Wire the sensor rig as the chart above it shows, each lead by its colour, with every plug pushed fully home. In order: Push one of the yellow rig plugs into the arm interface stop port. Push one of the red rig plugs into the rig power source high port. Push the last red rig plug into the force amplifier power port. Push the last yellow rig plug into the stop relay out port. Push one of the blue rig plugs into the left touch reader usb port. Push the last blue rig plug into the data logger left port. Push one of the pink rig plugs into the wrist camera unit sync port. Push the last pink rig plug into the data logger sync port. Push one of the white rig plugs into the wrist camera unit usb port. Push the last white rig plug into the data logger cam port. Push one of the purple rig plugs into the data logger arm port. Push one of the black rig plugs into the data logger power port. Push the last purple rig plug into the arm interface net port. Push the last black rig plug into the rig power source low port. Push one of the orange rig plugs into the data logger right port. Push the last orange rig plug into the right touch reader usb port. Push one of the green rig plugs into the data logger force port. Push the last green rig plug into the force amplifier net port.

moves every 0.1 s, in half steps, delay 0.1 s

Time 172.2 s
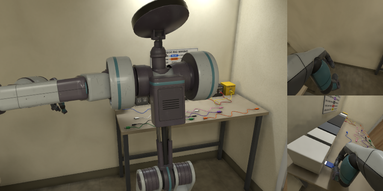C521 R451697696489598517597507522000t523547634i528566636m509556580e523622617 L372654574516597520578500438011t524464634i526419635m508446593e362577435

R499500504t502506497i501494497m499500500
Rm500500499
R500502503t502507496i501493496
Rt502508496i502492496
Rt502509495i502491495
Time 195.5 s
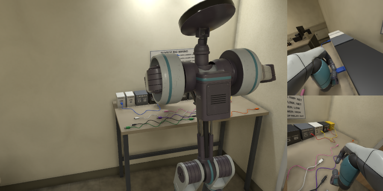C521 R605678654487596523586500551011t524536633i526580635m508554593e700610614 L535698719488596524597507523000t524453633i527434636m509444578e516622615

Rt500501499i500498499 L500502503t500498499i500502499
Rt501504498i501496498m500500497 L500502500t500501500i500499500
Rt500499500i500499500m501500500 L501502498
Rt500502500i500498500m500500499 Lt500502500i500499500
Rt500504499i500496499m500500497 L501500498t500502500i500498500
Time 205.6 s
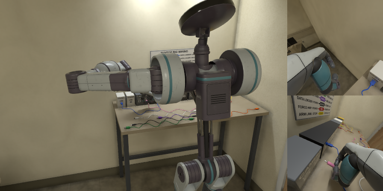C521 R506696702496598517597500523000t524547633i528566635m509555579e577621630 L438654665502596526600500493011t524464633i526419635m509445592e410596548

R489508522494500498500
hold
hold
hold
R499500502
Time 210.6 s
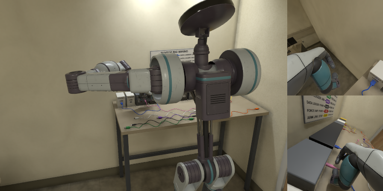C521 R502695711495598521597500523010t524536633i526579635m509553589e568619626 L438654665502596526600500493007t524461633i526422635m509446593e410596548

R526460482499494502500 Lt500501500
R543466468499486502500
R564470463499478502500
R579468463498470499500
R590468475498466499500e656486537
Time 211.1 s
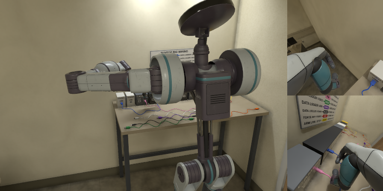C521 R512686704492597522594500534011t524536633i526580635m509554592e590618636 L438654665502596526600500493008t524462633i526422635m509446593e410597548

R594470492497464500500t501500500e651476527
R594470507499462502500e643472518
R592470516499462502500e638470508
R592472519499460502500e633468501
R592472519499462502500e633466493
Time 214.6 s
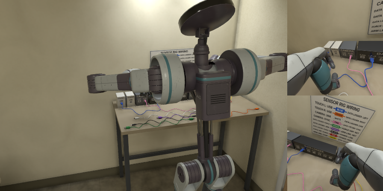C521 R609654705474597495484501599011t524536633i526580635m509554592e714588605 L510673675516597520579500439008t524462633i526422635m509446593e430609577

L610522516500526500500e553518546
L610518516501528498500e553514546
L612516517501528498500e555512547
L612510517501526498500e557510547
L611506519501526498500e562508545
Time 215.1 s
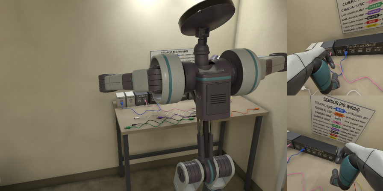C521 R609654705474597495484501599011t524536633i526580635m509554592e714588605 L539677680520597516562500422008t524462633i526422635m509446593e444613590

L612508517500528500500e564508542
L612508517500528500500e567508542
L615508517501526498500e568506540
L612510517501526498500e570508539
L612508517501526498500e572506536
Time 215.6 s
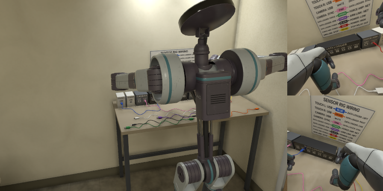C521 R609654705474597495484501599011t524536633i526580635m509554592e714588605 L569680684523597511542500409008t524462633i526422635m509446593e462614602

L611508519501526498500e573504534
L612510517501528498500e576504531
L605524516500526500500e576512526
L598540515501524498500e575522520
L582556512500518497500e567530511
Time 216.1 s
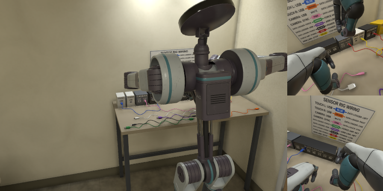C521 R609654705474597495484500599011t524536633i526580635m509554592e714588605 L597683688524597505519500402008t524462633i526422635m509446593e482615611

L563566509501514498500e556534503
L543558508501510498500e543530500
L530550505501508498500e531526498
L516532503
L506514502
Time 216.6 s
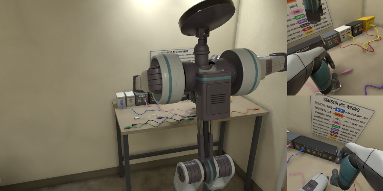C521 R609654705474597495484501599011t524536633i526580635m509554592e714588605 L611698690526597502508500400008t524462633i526422635m509446593e496622612

hold
hold
hold
hold
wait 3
L513510503500504500500
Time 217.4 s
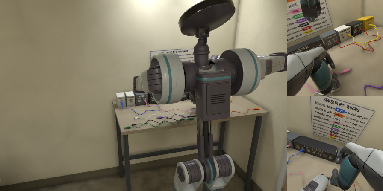C521 R609654705474596495484500599011t524536633i526580635m509554592e714588605 L611698690526597502509500400008t524462633i526422635m509446593e497624612

L525520505500508500500
L532532506500508500500
L530534505500506500500
L519530503500504500500
L507522501e511506499
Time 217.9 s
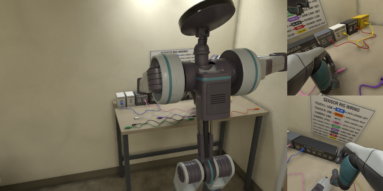C521 R609654706474596495484501599011t524536633i526580635m509554592e714588605 L617705691526597500503499400008t524462633i526422635m509446593e503626612

L500512500
hold
hold
hold
Lt500498500i500501500
Lt500495500i500504500
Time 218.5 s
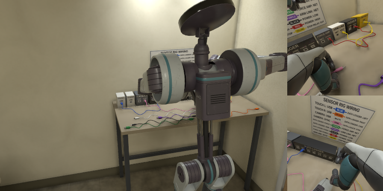C521 R609654705474596495484500599011t524536633i526580635m509554592e714588605 L618707691526597500503500400008t524462633i526422635m509446593e504627612

hold
Lt500496500i501504500
Lt500497500i501504500
Li501504500
Lt500497500i500504500
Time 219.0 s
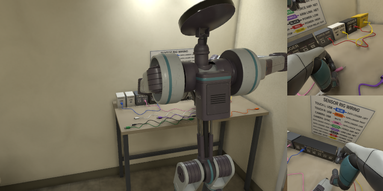C521 R609654705474596495484500599011t524536633i526580635m509554592e714588605 L618707691526597501503500400000t524456633i527427635m509446593e504627612

Lt500497500i500504500
Lt500496500i500504500
Lt500501500i499500500
L500502500t500498498i500502498m500500499
Lt501495497i501505497m500501496
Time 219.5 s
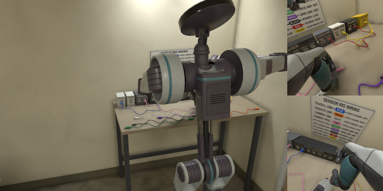C521 R609654705474596495484500599011t524536633i526580635m509554592e714588605 L618707691526597501503500400000t524455634i527430636m509446593e504627612

Lt501493496i501507496
Lm500500496
Lm500500496
Lm500500496
Lm500500496
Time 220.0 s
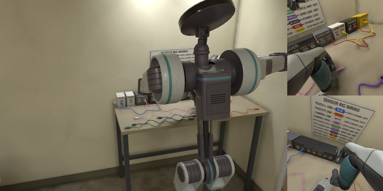C521 R609654705474596495484500599011t524536633i526580635m509554592e714588605 L618707691526597501503500400000t524455633i527430635m509446587e504627612

R504500501 L500496500m500500496
R522500505 L499482502
R546500511 L492466503500496500500m500500496
R571500516 L483456507498486499500
R585500518 L476452506497476500500e489480506
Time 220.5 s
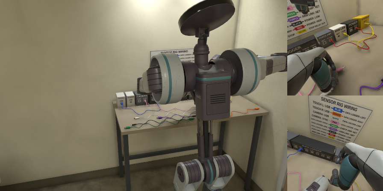C521 R615654707474597495484500599011t524536633i526580635m509554592e715588603 L616703692526596501505500400000t524455633i527430635m509446581e503626612

R587500519 L468450509497468500500m500499498e491478508
R584500519 L463448513496464499500e492478506
R572502517501500498500 L457458513496462499500e495486503
R558502513 L456466515496462499500e499490504
R530500508 L457478513496460499500e502496504
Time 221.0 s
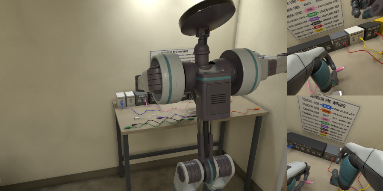C521 R635654712474597495483500599011t524536633i526580635m509554592e721587595 L607691695527596506534497406000t524455633i527430635m509445579e500622613

R513498503 L457488513496460499500e506500502
L459492514496462499500
L457492516496462499500
L457494513496462499500
R500502500 L457494513496462499500
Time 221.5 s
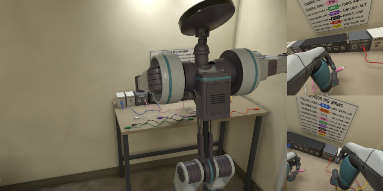C521 R638654712475597495483500599011t524536633i526580635m509554592e722587594 L596687699526596511563492423000t524454633i527430635m509445579e500622613

L459496514497462500500e511500502
L460500513498460499500e513500503
L459504514498460499500
L460506513497462497500
L459506514497462497500
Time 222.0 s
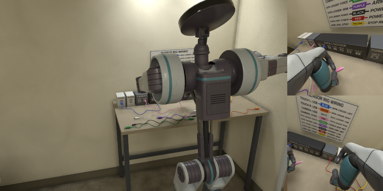C521 R638654712475597495483500599011t524536633i526580635m509554592e722587594 L585687703523596517586488450000t524454633i527430635m509445579e502623613

L459506514497462497500
L460508513500462497500
L460508513500462497500e513504500
L457510513500462497500e514500502
L459508514500462497500e513488506
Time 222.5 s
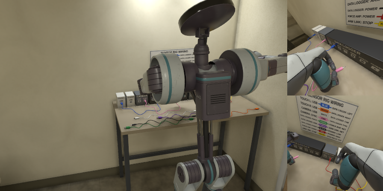C521 R638654712475597495483500599011t524536633i526580635m509554592e722587594 L575689706520595523597484481000t524454633i527430635m509445579e505626612

L460510513498464496500e512480508
L461512514500464497500e512476510
L464510514500468497500e511476509
L470508511500472497500e510486506
L475504508500478497500e510496503
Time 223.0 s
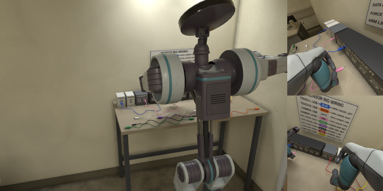C521 R638654712475597495483500599011t524536633i526580635m509554592e722587594 L564692710515595528597481512000t524454633i527430635m509445579e508622614

L482506506498482499500e510502501
L490504502e507502501
hold
L500498500502500501500
hold
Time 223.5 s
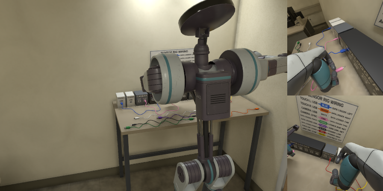C521 R638654713475597496483500599011t524536633i526580635m509554592e722587594 L561692711513595530595480522000t524454633i527430635m509445579e509621615

hold
hold
hold
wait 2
L501508514
L502516531
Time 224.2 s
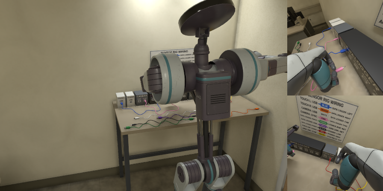C521 R638654712475597495483500599011t524536633i526580635m509554592e722587594 L561693711513595530596480522000t524454633i527430635m509445579e509622615

L501522538
L501520538
L499514531
L497504521
L495500512
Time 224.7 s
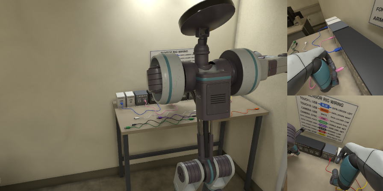C521 R638654713475597495483500599011t524536633i526580635m509554592e722587594 L562697720513595529595480522000t524454633i527430635m509445579e521621615

hold
hold
hold
hold
hold
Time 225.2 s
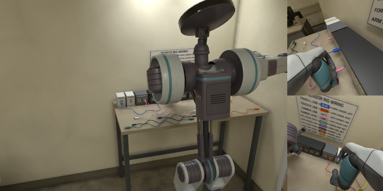C521 R638654713475597495483500599011t524536633i526580635m509554592e722587594 L561697721513595530596480522000t524454633i527430635m509445579e522620615

L500500503
hold
L500498506
L500498506
L499500507
L499500507
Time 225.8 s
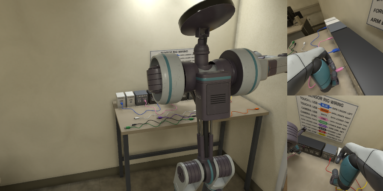C521 R638654712475597495483500599011t524536633i526580635m509554592e722587594 L561697722513595530596480522000t524454633i527430635m509445579e524620616

hold
hold
hold
hold
hold
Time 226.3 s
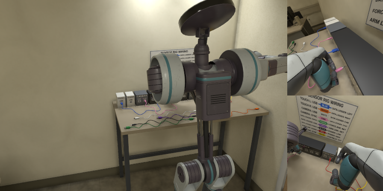C521 R638654712475597496483500599011t524536633i526580635m509554592e722587594 L561697723513595530596480522000t523455633i527430635m509445579e525620616

hold
hold
L498502499
L500502497
L500502494
L502500494
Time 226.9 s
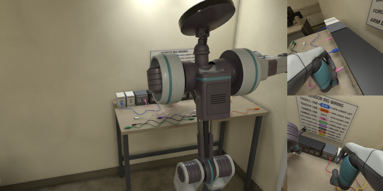C521 R638654712475597496483500599011t524536633i526580635m509554592e722587594 L561697722512595530596480522000t523455633i527430635m509445579e524620616

hold
hold
hold
hold
L500500500
hold
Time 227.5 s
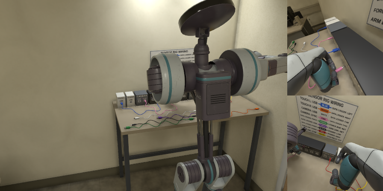C521 R638654712475597495483500599011t524536633i526580635m509554592e722587594 L561697722513595530596480522000t524455633i527430635m509445579e524620615

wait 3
L503498500
L506496502500502500500
hold
L502498504
L499500504
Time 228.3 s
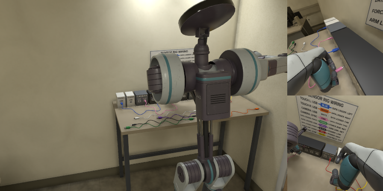C521 R638654712475597496483500599011t524536633i526580635m509554592e722587594 L562697722513595530596480521000t524455633i527430635m509445579e524620616

L499500504
L498500506
L499500507
hold
hold
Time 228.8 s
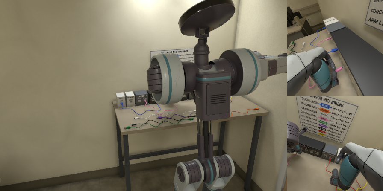C521 R638654712475597496483500599011t524536633i526580635m509554592e722587594 L562697723513595530596480521000t523455633i527430635m509445579e526620616

hold
hold
hold
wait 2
L497500500
L498500496
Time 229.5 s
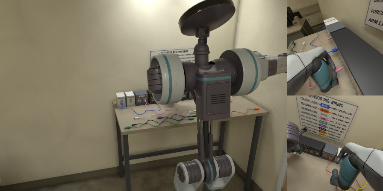C521 R638654712475597496483500599011t524536633i526580635m509554592e722587594 L562697723513595530596480521000t523455633i527430635m509445579e526619616

L500502494t503493497m500499500
L501502493
hold
hold
hold
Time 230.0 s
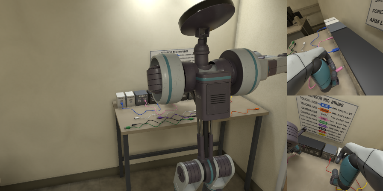C521 R638654712475597495483500599011t524536633i526580635m509554592e722587594 L562697722513595530596480521000t525455633i527430635m509444579e524620615

hold
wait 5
L498502499498504499500
L497504497498506499500
L496504499
L497502503500502500500
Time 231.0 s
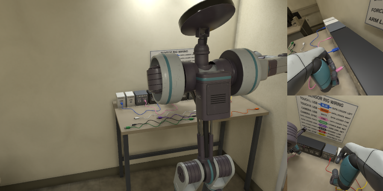C521 R638654712475597495483500599011t524536633i526580635m509554592e722587594 L562697722514595529596480519000t525455633i527430635m509444579e522620615

L499500504
L499498504
L498500506
L498500509
L499500504
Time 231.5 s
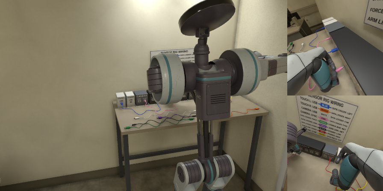C521 R638654712475597495483500599011t524536633i526580635m509554592e722587594 L561697723514595529596480518000t525455633i527430635m509444579e523620615

hold
hold
hold
L494500500e493494502
L490500499
L489498504
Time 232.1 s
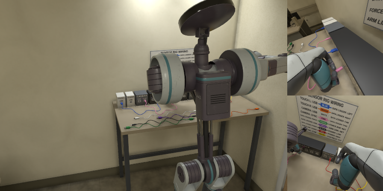C521 R638654712475597495483500599011t524536633i526580635m509554592e722587594 L561697723514595529596480518000t525455633i527430635m509444579e523620616

L492500506
L497500510
L497500513
L497500513
L495498512
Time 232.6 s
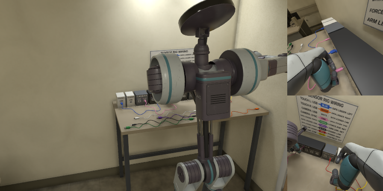C521 R638654712475597496483500599011t524536633i526580635m509554592e722587594 L559697724514595529596480518000t524455633i527430635m509444579e524619616

L495498512
L495498512
L497500510
L497500510
hold
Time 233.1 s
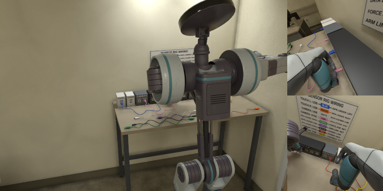C521 R638653712475597496483500599011t524536633i526580635m509554592e722587594 L559697726514595529596480518000t524456634i527430636m509444579e527618616

hold
hold
hold
hold
L499500507
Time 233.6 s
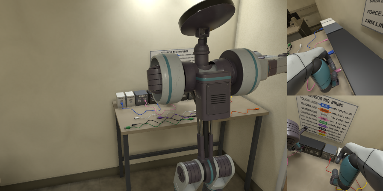C521 R638654712475597496483500599011t524536633i526580635m509554592e722587594 L559697727514595529596480518000t524456634i527430636m509444579e528618616

L498500509
hold
hold
hold
hold
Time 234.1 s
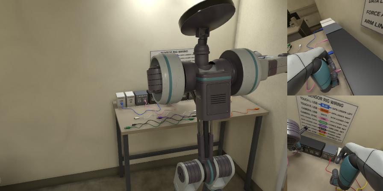C521 R638654712475597496483500599011t524536633i526580635m509554592e722587594 L558697728514595529596480518000t525456634i527430636m509444579e529617616

L499500504
L499500507
hold
hold
hold
